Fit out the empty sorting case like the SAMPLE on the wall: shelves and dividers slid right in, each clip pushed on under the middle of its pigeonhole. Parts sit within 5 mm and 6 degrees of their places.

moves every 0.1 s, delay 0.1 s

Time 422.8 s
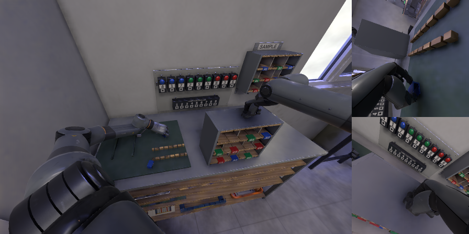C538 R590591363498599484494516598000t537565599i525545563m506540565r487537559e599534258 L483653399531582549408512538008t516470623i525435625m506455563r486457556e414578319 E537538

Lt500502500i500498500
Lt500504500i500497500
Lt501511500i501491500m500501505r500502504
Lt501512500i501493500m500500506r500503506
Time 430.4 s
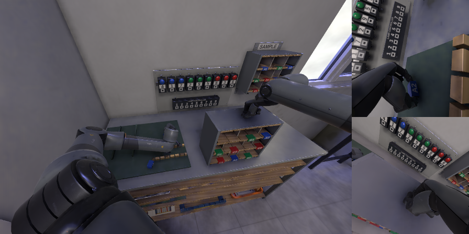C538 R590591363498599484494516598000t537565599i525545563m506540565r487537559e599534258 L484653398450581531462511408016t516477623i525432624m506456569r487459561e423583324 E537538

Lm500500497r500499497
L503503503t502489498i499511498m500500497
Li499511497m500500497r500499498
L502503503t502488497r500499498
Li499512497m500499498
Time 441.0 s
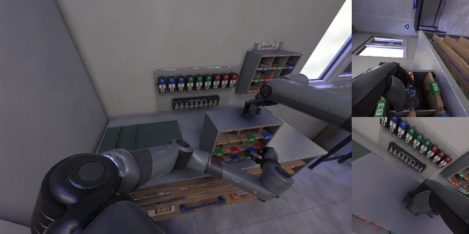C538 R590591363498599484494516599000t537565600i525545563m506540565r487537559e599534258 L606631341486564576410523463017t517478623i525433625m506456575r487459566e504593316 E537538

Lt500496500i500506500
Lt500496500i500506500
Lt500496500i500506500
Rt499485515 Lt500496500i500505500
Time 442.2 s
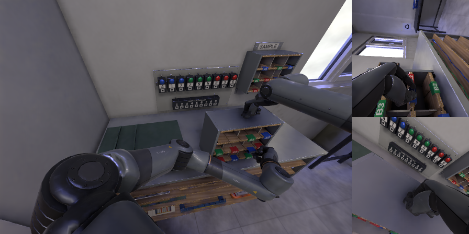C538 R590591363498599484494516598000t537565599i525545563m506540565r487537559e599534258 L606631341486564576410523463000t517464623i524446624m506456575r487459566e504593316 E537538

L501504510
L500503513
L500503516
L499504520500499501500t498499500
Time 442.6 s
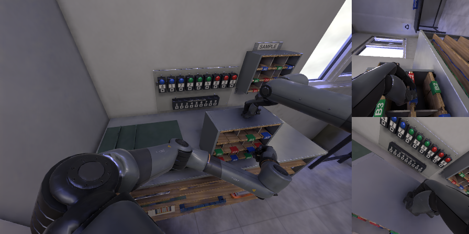C538 R590591363498599484494516598000t537565599i525545563m506540565r487537559e599534259 L606631343486564575410523464000t519465624i524444624m506456575r487459566e503593317 E537538

Rt499484516 L498504524
Rt499483516 L496504527t496498499
R503526499 L495504527t495497499i500498501
L496505524
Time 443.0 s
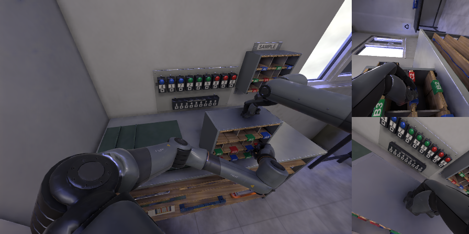C538 R589591363498599484494516598000t537566599i525545563m506540565r487537559e598534259 L605631347486565575410523463000t520465624i524445624m506456575r487459566e502592318 E537538

Rt499482516 L497505520t494496498i500498501
Li500497501
Rt499481517 Lt493495498
Li501496502
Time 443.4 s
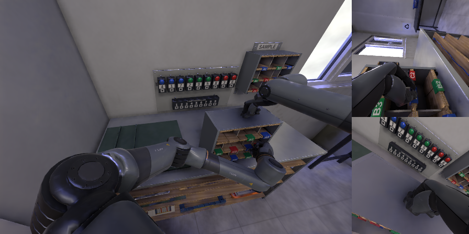C538 R589591363498599484494516599000t537566599i525545563m506540565r487537559e598534259 L605630348486565575410523464000t519464623i524446624m506456575r487460566e502592319 E537538

hold
Li501495502
Rt499480517
R503527499i500500501 L498505513t493498500i500494501
Ri500500501 L500505506
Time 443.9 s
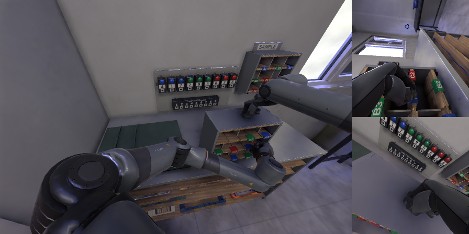C538 R589591363498599484494516599000t537566599i525545563m506540565r487537559e598534259 L605630348486565575410523464000t518462623i524446625m506456575r487459566e502592319 E537538

Ri500500501 L503505492499499500500t493506500i501488500e504499497
Rt500480517i500499500 L506503475495499500500t494515500i501486499
L509500463485500498500t501520500i501486499
R503527497t500482516 L510498463474499496500t505516501i501490500
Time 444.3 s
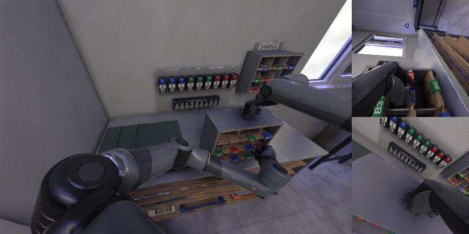C538 R590591363498599484494516599000t536564600i525545563m506540565r487537559e599534258 L606631341485567573410522462004t511466623i525435625m506456575r487459566e504593316 E537538

L497499470470494496500
L477503477471488496500
L460507485475482497500t502501500
Rt499482516 L449509492479478500500e471519503
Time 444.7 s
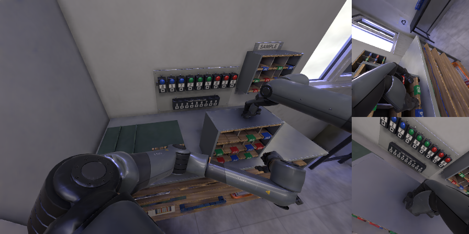C538 R590591363498599484494516599000t537564600i525545563m506540565r487537559e599534258 L602631324486591539416510447025t516482624i526425625m506456575r487459566e501598313 E537538

L444511495481476502500e467515507
R503526498 L442513497483475502500e465518501
L441513499485475503500
R502526498t499483516 L440513500486476504500
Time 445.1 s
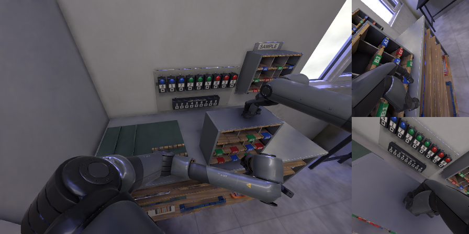C538 R590591363498599484494516598000t537564600i525545563m506540565r487537559e599534258 L578634318480598505438492422025t517482624i526425625m506456575r487459566e486607314 E537538

L441513501488476504500
L443513503489477504500e459503506
Rt500483516 L444512505490476505500e453477536
L442511507491474506500e450465541
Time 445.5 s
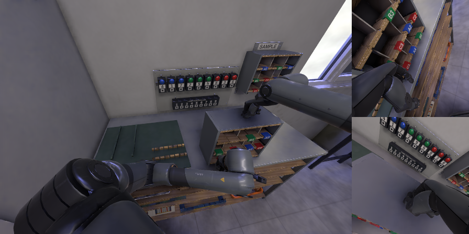C538 R589591363498599484494516599000t536565599i525545563m506540565r487537559e599534259 L549639316479595477473472408025t517482624i526425625m506456575r487459566e463610317 E537538

L440511509492472507500e449466528
L439510512493470507500e449469517
L440508515496469508500e452472509
L442507517498468509500e456471505
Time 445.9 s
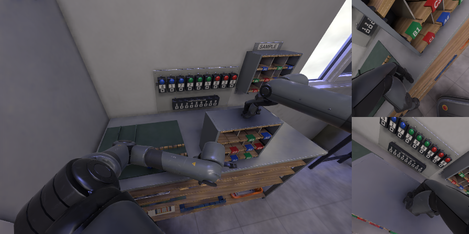C538 R590591363498599484494516599000t537564600i525545563m506540565r487537559e599534258 L525642318485591461510462408025t517482624i526425625m506456575r487459566e446600324 E537538

Rt500484516 L444506519499468510500e461465505
L447505521500468512500e467459507
L450504524502468512500e474455507
Rt500484515i500499500 L454503525504468513500e481455507
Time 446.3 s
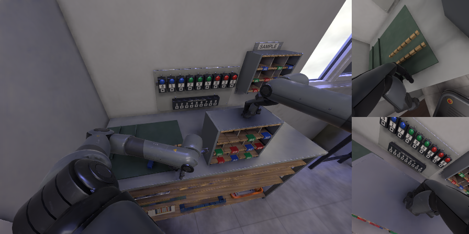C538 R590591363498599484494516599000t537565600i525545563m506540565r487537559e599534258 L501643324493589455556466425025t517482624i526425625m506456575r487459566e428585326 E537538

L457501527505469514500e488457507
L460500528505470514500e494465505
L462500529506470515500e494474502
L465499529506471515500e499482502
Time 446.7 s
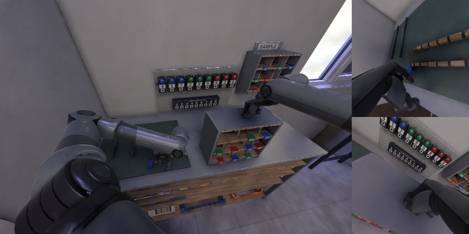C538 R590591363498599484494516599000t537565600i525545563m506540565r487537559e599534258 L481643333496591459589485458025t517482624i526425625m506456575r487459566e422567329 E537538

L471499526506475514500e502487503
L480500520504482511500e503492503
Rt500484514 L489501513502490507500e502495502
L497501508501496503500e501497501
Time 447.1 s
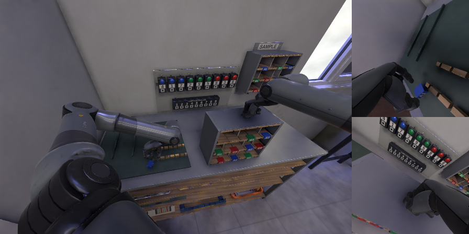C538 R590591363498599484494516599000t537565600i525545563m506540565r487537559e599534258 L467643343492593465600506495025t517482624i526425625m506456575r487459566e422560330 E537538

hold
hold
hold
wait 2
L502501502
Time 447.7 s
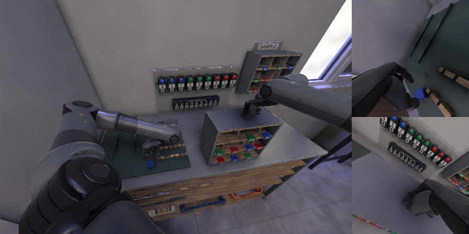C538 R590591363498599484494516598000t537564599i525545563m506540565r487537559e599534258 L466643344492594466600508497025t517482624i526425625m506456575r487459566e422560330 E537538

Rt500485514
L502501503
hold
hold
Rt499486515i500499500 L502500506499501500500
